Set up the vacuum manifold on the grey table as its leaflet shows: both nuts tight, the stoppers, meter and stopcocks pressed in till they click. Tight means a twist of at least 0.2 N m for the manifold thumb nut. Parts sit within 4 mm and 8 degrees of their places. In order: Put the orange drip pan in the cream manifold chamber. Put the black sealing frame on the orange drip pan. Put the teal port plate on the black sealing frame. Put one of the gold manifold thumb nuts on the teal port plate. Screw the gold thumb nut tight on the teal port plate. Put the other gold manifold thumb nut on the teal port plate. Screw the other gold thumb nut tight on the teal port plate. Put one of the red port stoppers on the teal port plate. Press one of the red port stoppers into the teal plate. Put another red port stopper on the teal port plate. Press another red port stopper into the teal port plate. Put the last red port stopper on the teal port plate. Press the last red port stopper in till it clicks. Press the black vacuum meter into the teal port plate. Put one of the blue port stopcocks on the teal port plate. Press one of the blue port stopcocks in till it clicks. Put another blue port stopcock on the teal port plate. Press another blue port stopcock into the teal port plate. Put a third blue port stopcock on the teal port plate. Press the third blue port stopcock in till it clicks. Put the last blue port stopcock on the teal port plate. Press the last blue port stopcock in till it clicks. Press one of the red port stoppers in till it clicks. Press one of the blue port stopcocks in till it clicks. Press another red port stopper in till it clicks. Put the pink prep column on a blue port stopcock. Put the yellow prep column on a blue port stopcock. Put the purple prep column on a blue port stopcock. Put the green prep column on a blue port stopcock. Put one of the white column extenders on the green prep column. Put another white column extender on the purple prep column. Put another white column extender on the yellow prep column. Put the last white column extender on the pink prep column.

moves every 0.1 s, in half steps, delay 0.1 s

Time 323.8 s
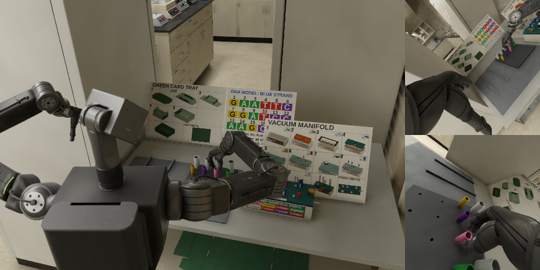C530 R506729567500600500430500571022t513522605i520557606m505557605r492533555l482533550e550681482 L390654523500600500454500411081t513510603i518411604m503410605r489410602l476412586e318634466

R500510497t500504500i500494500m500495500
Rt500505500i500493500m500495500
Rt500501500i500498500m500495500
Ri500499499m500494499
Rt501507498i499495498m500498499
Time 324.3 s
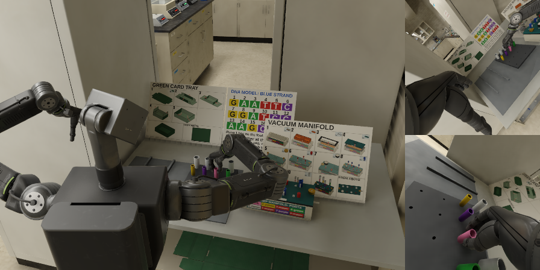C530 R506731567500600500430500571013t512525605i520550606m505551606r492533555l482533550e549683482 L390654523500600500454500411081t513510603i518411604m503410605r489410602l476412586e318634466

Rt501513496i499493498m500498498r499501498l500500498
Rr500500497
Rt501511497m500497498
Rm500496498r500500498l501500498
Rr500500498
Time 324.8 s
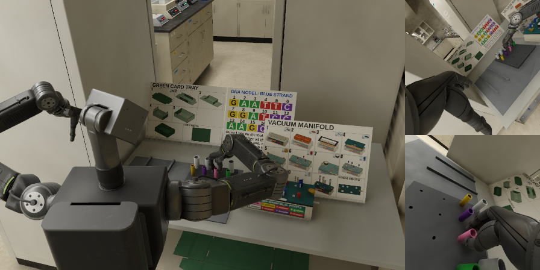C530 R506731567500600500430500571011t512527604i521550606m505551605r492533553l482533548e549683482 L390654523500600500454500411081t513510603i518411604m503410605r489410602l476412586e318634466

Rr500500498l501499500
Rl501499500
hold
Rl501499501
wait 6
R499480498
R499462498
R502444496
R507432492500504500500
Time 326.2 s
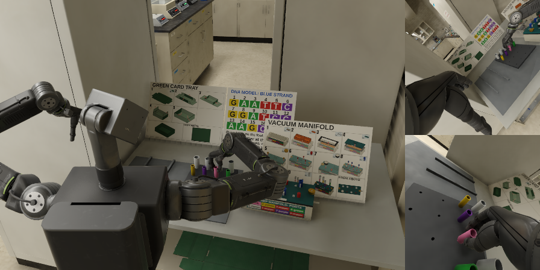C530 R506728567500600500430500571011t512527605i521550606m506551605r492533551l484531548e550682482 L390654524500600500454500411081t513510603i518411604m503410605r489410602l476412586e318634466

R524416482500512500500
R544404468500522500500
R566410454500534500500
R580426444498540501500
R588444441498544501500
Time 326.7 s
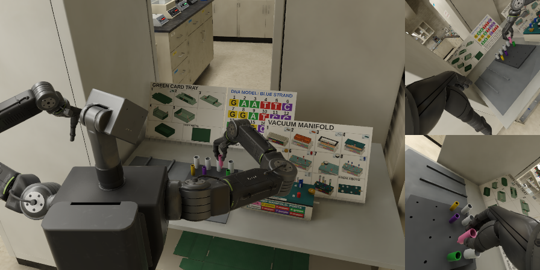C530 R511712564500600501437500577011t512527605i521550606m506551605r492533551l484531548e556675476 L390654524500600500454500411081t513510603i518411604m503410605r489410602l476412586e318634466

R589456439498544501500
R588464441500546500500
R588468441500546500500
R588472441498546501500
R586476442498544501500
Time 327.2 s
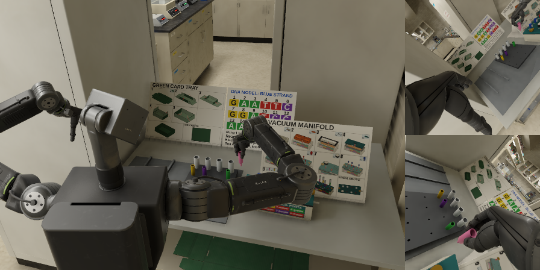C530 R532700550500600501470499595011t512527605i521550606m506551605r492533551l484531548e565667457 L390654523500600500454500411081t513510603i518411604m503410605r489410602l476412586e318634466

R572494450497536500500
R554510463499528498500
R531514478
R513508491
hold
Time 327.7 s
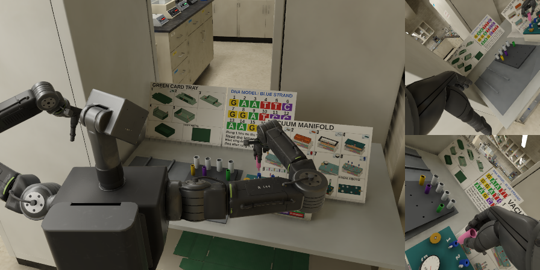C530 R547700540500600501496499600011t512527605i521550606m506551605r492533551l484531548e567662444 L390654523500600500454500411081t513510603i518411604m503410605r489410602l476412586e318634466

hold
hold
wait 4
R498504501502500506500
R500510503505500511500
R501512502
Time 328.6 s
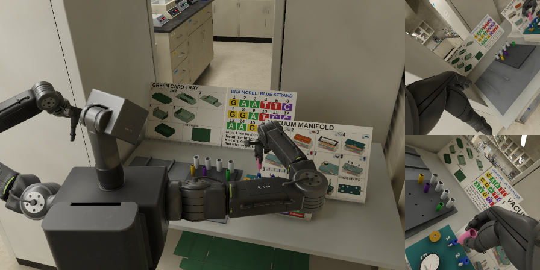C530 R548700540499600501496499600011t512527605i521550606m506551605r492533551l484531548e567662443 L390654523500600500454500411081t513510603i518411604m503410605r489410602l476412586e318634466

R502512499504502505500
R500510497
R499508498
R499508498
R499506498
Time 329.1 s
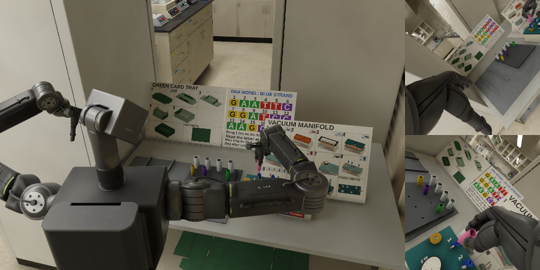C530 R548703540495600503497497600011t512527605i521550606m506551605r492533551l484531548e567662442 L390654523500600500454500411081t513510603i518411604m503410605r489410602l476412586e318634466

R500506497
R499506498
hold
hold
hold
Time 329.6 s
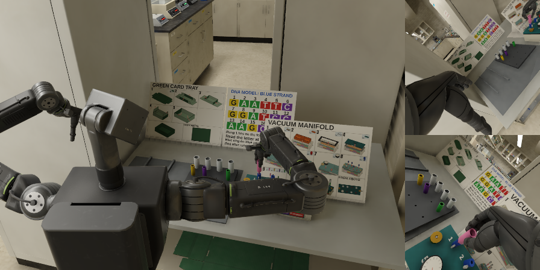C530 R548705540495600503497497600011t512527605i521550606m506551605r492533551l484531548e567662442 L390654523500600500454500411081t513510603i518411604m503410605r489410602l476412586e318634466

R499502498
R500506497
R500510497
R499510498
R499506498
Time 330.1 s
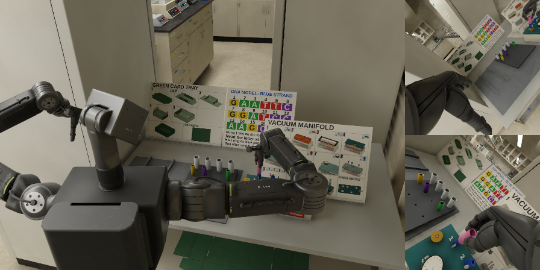C530 R548706540495600503497497600011t512527605i521550606m506551605r492533551l484531548e567662442 L390654523500600500454500411081t513510603i518411604m503410605r489410602l476412586e318634466

hold
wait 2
R499500498t501505499i499497499m500498499
R499502498t500501500i500499500m500499500
R499500498t500499500i500501500m500501500
R498496497t500499500i500502500m500502500
